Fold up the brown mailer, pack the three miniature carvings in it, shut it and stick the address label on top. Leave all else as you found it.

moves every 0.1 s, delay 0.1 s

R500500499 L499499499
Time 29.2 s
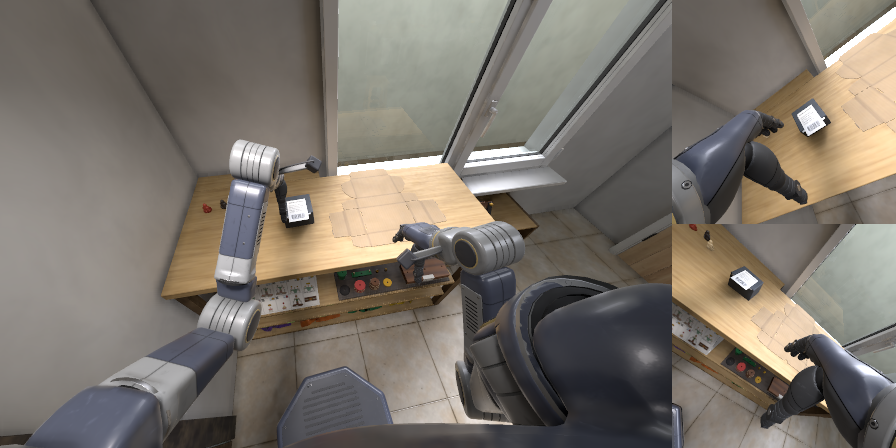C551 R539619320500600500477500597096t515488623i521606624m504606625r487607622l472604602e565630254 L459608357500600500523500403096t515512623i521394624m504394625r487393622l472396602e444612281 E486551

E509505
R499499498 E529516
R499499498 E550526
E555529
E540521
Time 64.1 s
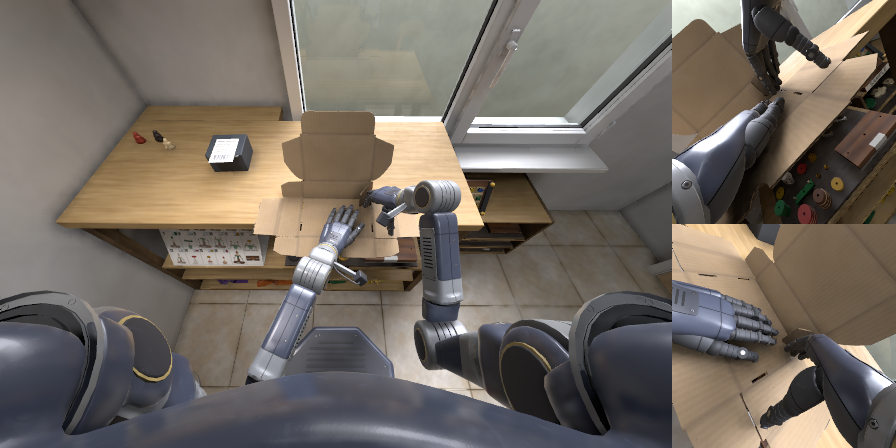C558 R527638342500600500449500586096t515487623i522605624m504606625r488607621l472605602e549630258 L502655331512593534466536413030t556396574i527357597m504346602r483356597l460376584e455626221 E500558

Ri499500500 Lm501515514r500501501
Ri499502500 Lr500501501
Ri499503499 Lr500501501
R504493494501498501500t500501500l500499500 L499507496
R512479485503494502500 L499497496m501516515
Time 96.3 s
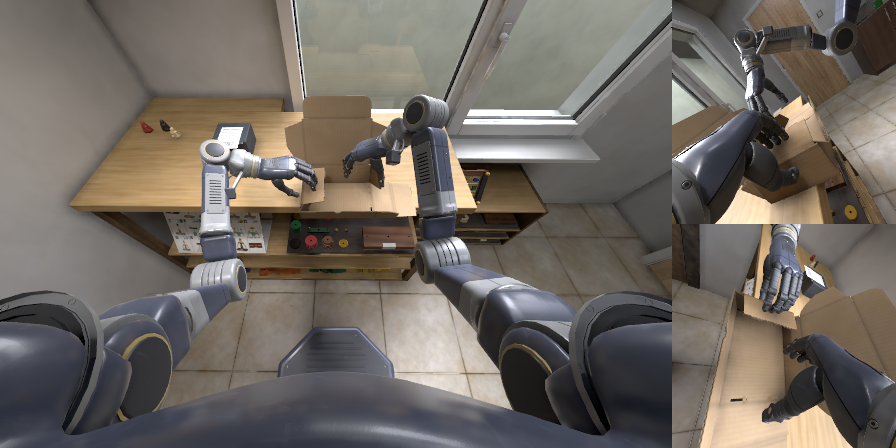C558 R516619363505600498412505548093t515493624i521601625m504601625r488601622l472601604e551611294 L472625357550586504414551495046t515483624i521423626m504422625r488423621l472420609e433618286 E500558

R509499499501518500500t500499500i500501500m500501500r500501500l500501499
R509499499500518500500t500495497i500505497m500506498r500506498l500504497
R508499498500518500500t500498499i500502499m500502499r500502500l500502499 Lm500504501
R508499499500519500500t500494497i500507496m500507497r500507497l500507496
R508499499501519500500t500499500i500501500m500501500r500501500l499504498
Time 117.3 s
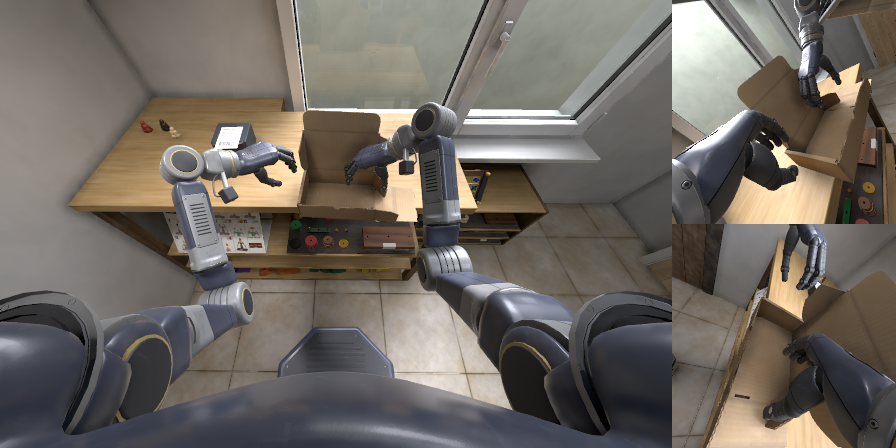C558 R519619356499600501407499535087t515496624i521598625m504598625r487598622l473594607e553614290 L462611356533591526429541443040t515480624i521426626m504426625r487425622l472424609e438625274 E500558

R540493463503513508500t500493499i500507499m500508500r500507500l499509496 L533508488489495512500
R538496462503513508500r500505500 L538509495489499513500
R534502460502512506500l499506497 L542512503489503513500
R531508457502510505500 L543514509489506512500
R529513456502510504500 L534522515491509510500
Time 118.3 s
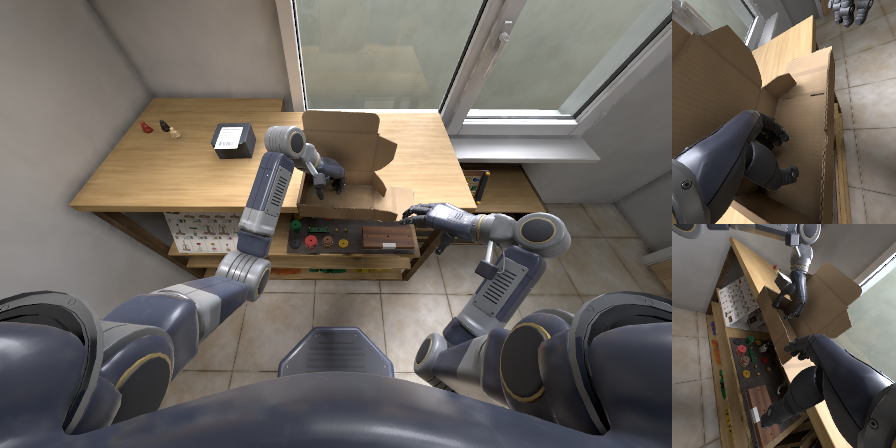C558 R551628318482597517429475565096t515488623i521605624m504606625r487606622l472604602e547631246 L492634361493600496413492451042t515481624i521425626m504425625r487424622l472423609e446615290 E500558

L499514500
L498513498
L498514498
L497514498i500497501
Lm500498501
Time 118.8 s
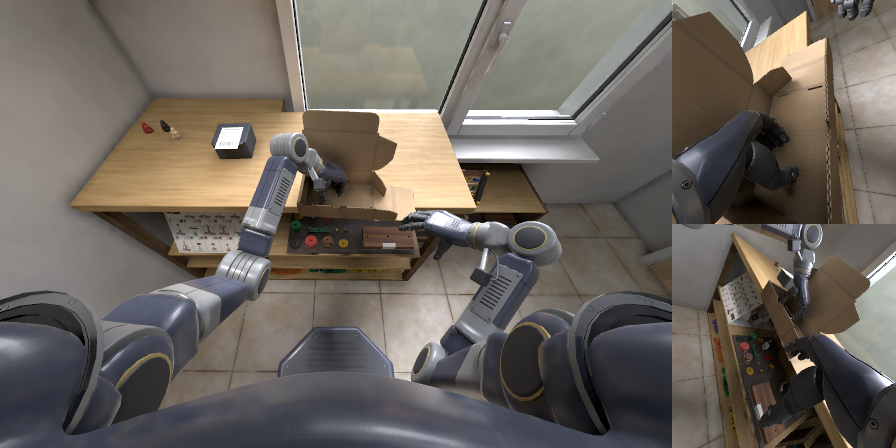C558 R551632318482597516429476566096t515488623i521605624m504606625r487606622l472604602e546631244 L493639364494600498411494454039t515481624i521428624m504426625r487424622l472423609e446616290 E500558

Li501495501
Li501494501m500497501
hold
Li500493502m499496501
R499500501 Li500492502
Lm499496502
Li500492502m499496502
Li501491502
hold
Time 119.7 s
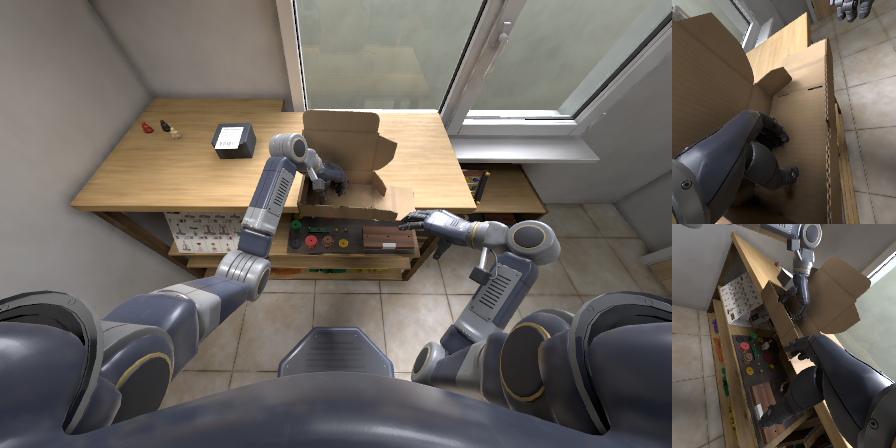C558 R551632319482597516429476566096t515488623i521605624m504606625r487606622l472604602e546631244 L493639364495600498411495454040t515481624i521427625m504425625r487424622l472423609e446616290 E500558

Li501490502
hold
Li500490502
R500500501 L498514498i500489502m500496502
hold
Li500488501
hold
Lm500497501
Li500487501
R497501503498501498500
R491503508494504494500
R487505513490507490500 Li500486500
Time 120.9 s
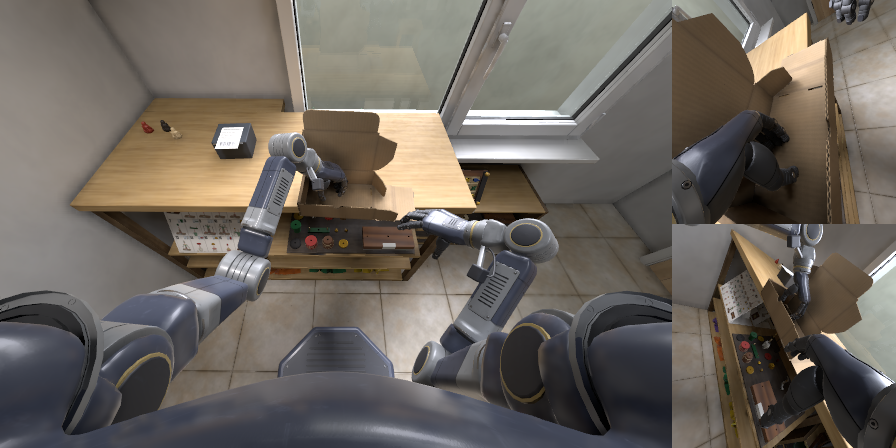C558 R550632319484598514429479568096t515488623i521605624m504606625r487606622l472604602e547631245 L492639364495600498411495454041t515481624i521427626m504425626r487424622l472423609e446616290 E500558

R486505516489508488500 Lm500497500
R489503519491506490500
R496502525495503495500 Li499486501
R500501530 Li499486501
R497501531
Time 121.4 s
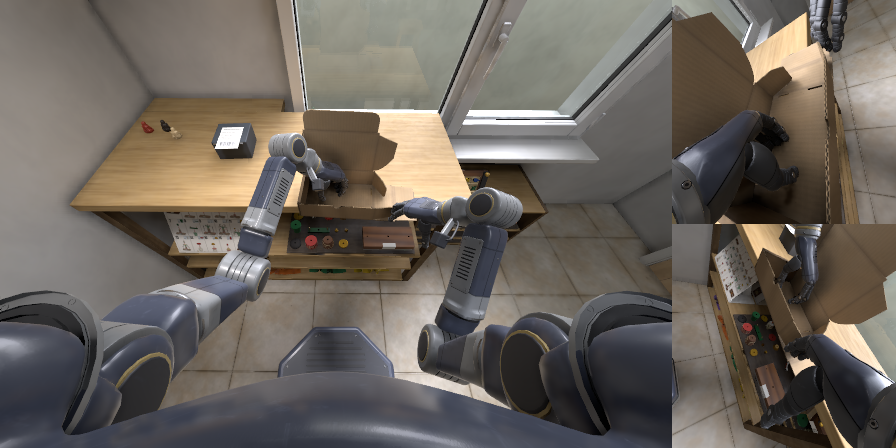C558 R546634330500600499435501576096t515488623i521605624m504606625r487606622l472604602e550630254 L492639364495600498411495454042t515481624i521426625m504424625r487424622l472423609e446616290 E500558

R491502530 Li499485501
R484504526 Lm501498501
R478505521
R473506513
R471506505 Lm500499501
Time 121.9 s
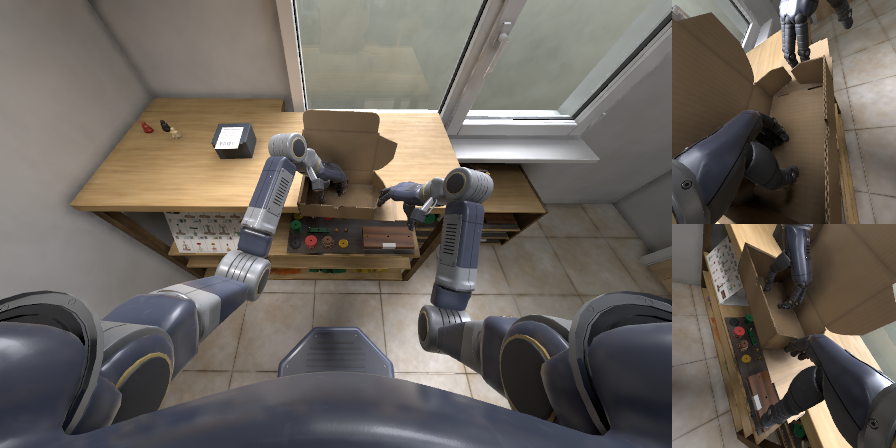C558 R538636343500600500435500576096t515488623i521604624m504606625r487606622l472604602e552628264 L492639364495600498411495454042t515481624i521426625m504424625r487424622l472423609e446616290 E500558

R471507496i500502500 Li499484501m500499502
R475506493
R487503495
Lm500499502
Li499484501
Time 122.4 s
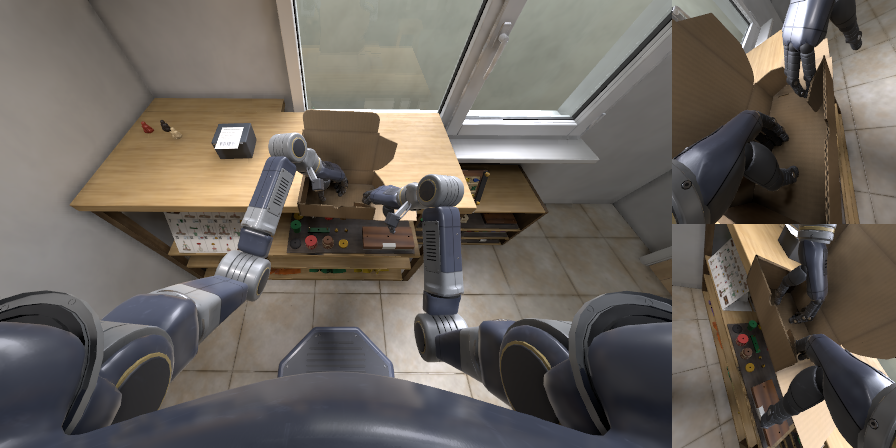C558 R527638342500600500435500576096t515488623i521605625m504606625r487606622l472604602e550629261 L493639364495600498411495454042t515481624i521425625m504424625r487424622l472423609e446616290 E500558

Ri500502499
Ri500503499 Li500484501
Lm500499501
Ri501503499 Li500485501
Ri501502499
hold
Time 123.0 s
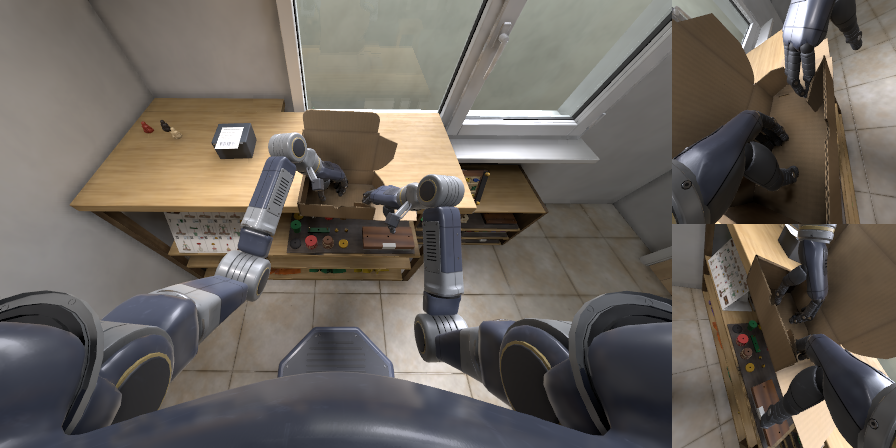C558 R527638342500600500435500576096t515488623i521607624m504606625r487606622l472604602e550629261 L492639364495600498411495454042t515481624i521424626m504424626r487424622l472423609e446616290 E500558

hold
R500501501i501502499 Li500486501
Lm499500501
hold
Li501486500m499500500
Ri500504498
R501500501i500505498
R508486507503499502500
R517469514506497505500
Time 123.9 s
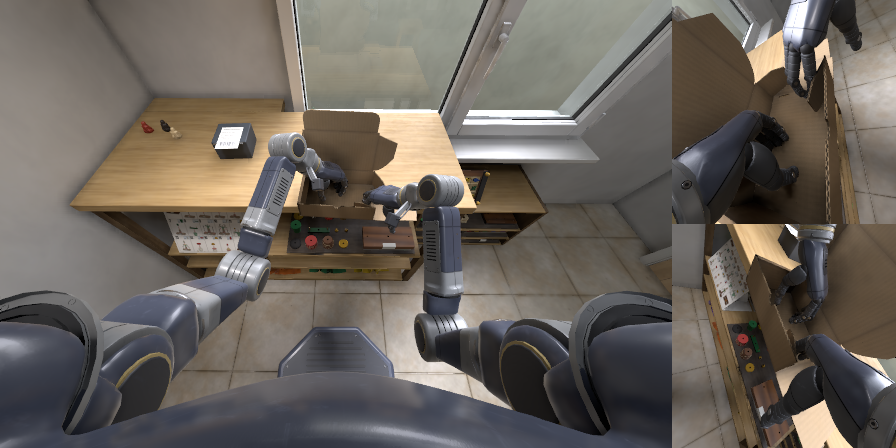C558 R527638342500600500435500576096t515488623i521604625m504606625r487606622l472604602e550629261 L493639364496600498411495454042t515481624i521424625m504425625r487424622l472423609e446616290 E500558

R524462513508494509500
R528465508510492511500i500502499
R527476503510491512500i500501500
R523489500509490513500i500501500 Li501487501
R521497499508490513500 Lm500499500
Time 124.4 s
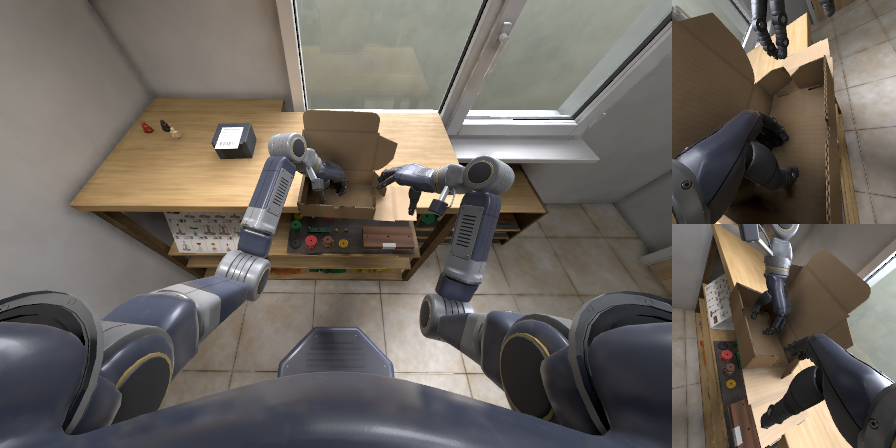C558 R538621347483597515428477566096t515488623i521604625m504606625r487606622l472604602e554626269 L492639364495600498411495454042t515481624i521424625m504425625r487424622l472423609e446616290 E500558

R521500498508491513500
R522500498509491514500
R522501499509490514500 Li500487501
R521501499508490513500
R521502499508491513500 Lm501500500
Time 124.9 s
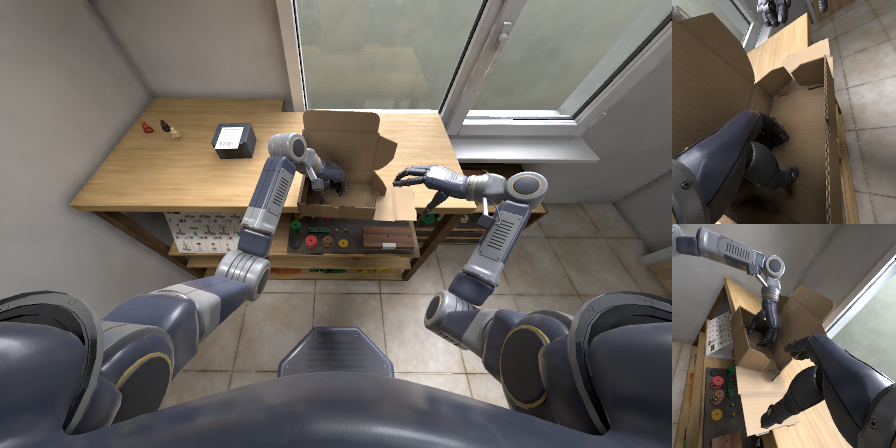C558 R549620347455586525427449546096t515488623i521605624m504606625r487606622l472604602e557626270 L492639364495600498411495454042t515481624i521424625m504425625r487424622l473423609e446616290 E500558

R519507500508491513500
R515514500507490513500
R506529501506492511500 Li500488501
R496543503504494509500 Lm499500500
R487533503502497505500 Ll500499501
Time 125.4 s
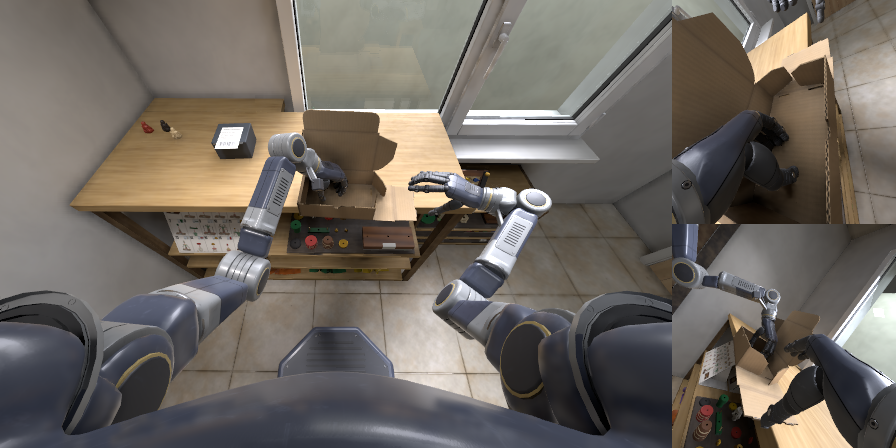C558 R556626346432568527437427524096t515488623i521605624m504606625r487606622l472604602e562623274 L492639364495600498411495454042t515481624i521425625m505425625r487424622l472423609e446616290 E500558

R482511503500499501500
R482493503498500496500
R486484503497500491500 Ll500501500
R489484503496500488500
R490487504495500486500 Ll500501499
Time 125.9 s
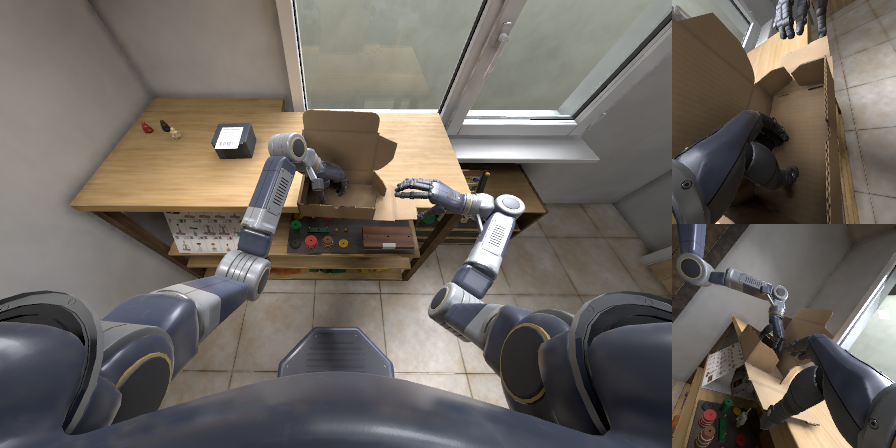C558 R549631348432569524435428523096t515486622i521605624m504606625r487606622l472604602e559624273 L492639364496600498411495454042t515481624i521425625m504425625r487424622l472422610e446616290 E500558

R490493504494500485500
R490499503494500483500t500503501 Lm501500500
R490502503494500483500t500504501
R489501503495500483500t500505502
R487498502496500487500
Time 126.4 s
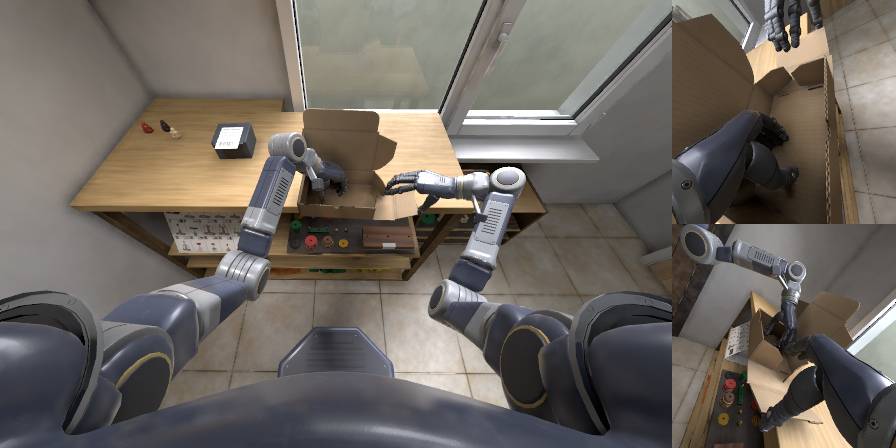C558 R545629349456588515417453530096t515485622i521605624m504606625r487606622l472604602e559623275 L492639364495600498411495454042t515481624i521425625m504425625r487424622l473423609e446616290 E500558

R484494502497500492500t500507502
R482494502497500493500 Lm499500500
R482497502497500490500t501511504
R483500502496499487500t501512504
R485503502494499485500t501511504
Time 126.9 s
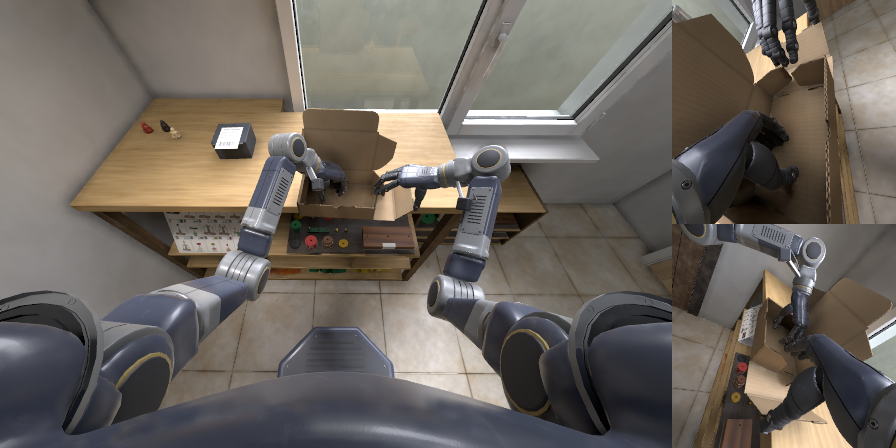C558 R538627350476597509409474533096t514484621i521605624m504606625r487606622l472604602e558622278 L492639364495600498411495454042t515481624i521425625m504425625r487424622l473423609e445616290 E500558

R485504502494500486500t501511503
R484504502496500488500
R481503502498500494500
R478502502500500500500
R478503501501500505500
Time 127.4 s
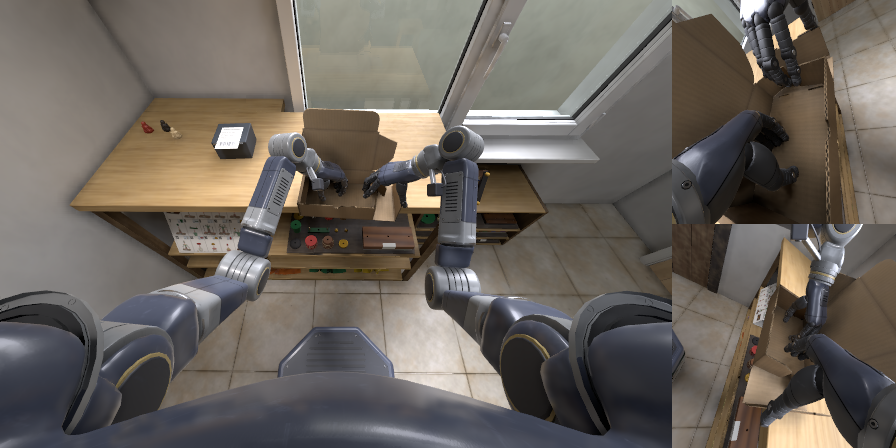C558 R530627351499600501406499533096t516491623i521605624m504606625r487606622l472604602e556619283 L492639364495600498411495454042t515481624i521425625m504425625r487424622l473423609e446616290 E500558

R480504501502500507500t499503501
R487503500501500505500t499501501
R495502500t499500500
hold
Rt501500500 Li500488502
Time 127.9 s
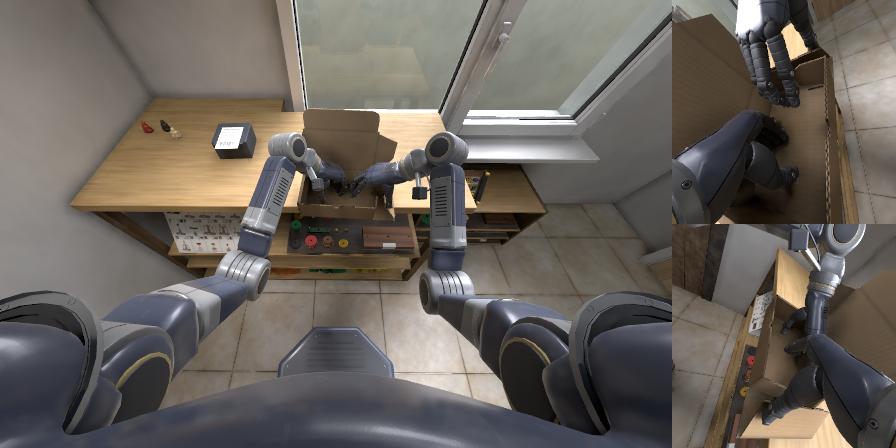C558 R522628351492600503406492533096t514491624i521605624m504606625r487606622l472604602e554621281 L493639364496600498411495454042t515481624i521425625m504425625r487424622l473423609e446616290 E500558

hold
Rt501499499
Rt501498499
Rt501497498
Rt501496499
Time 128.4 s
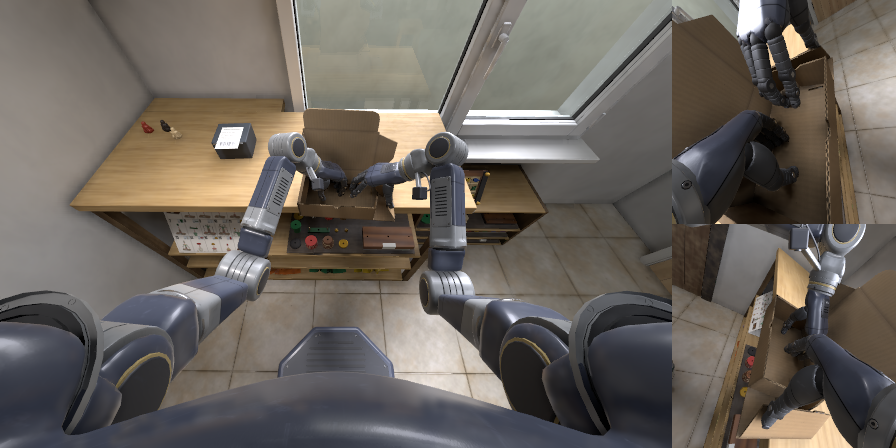C558 R522628351492600503406492533096t514488622i521605624m504606625r487606622l472604602e554621281 L493639364496600498411495454042t515481624i521425626m504425625r487424622l473423609e446616290 E500558

Li501487500
hold
R507499500502500504500t501500500
R520497498504501509500
R530496498505502513500 Li500488500
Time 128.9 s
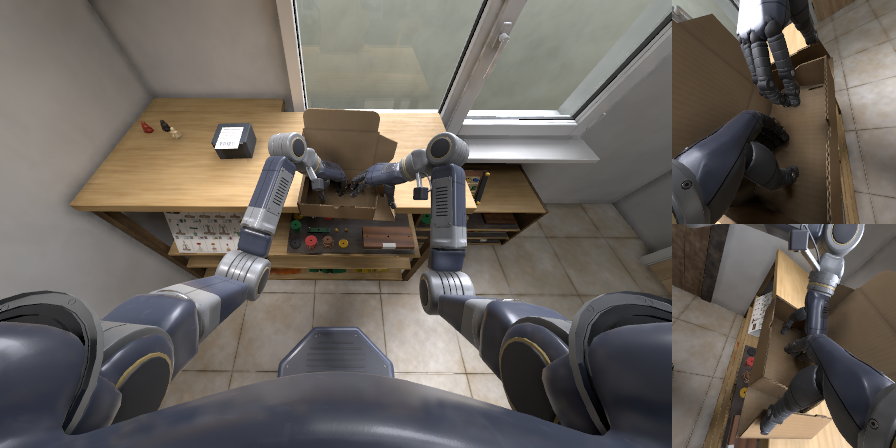C558 R523628351490599504406489533096t515483620i521605624m504606625r487606622l472604602e554621281 L493639364496600498411495454042t515481624i522425626m504425625r487424622l473423609e446616290 E500558

R533496498505502514500
R532496498504502513500
R532496498504503513500t500501500 Li500488501
R527497497505502513500t500505502i500499500m500498500r500498500l500499501
R518499498505502511500t500506503 Li499488502m501500501
